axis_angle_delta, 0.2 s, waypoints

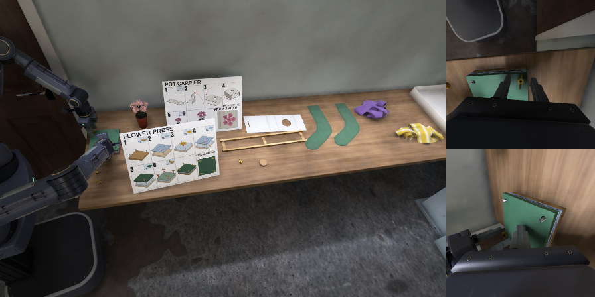R 490 215 57, -1 75 -66, 1 -66 -75, 0. L 439 304 61, 0 -1 -100, 36 93 -1, 43. Base. Camera 615 -766 1172, 30 53 -79, 92 -38 9

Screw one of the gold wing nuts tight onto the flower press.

right position: -0.1 0.0 -0.2; rotation: -0.14 0.64 -0.75 0.4
left position: 0.0 0.0 0.0; rotation: 0.00 0.00 1.00 22.0
base: 0.0 0.0 0.0
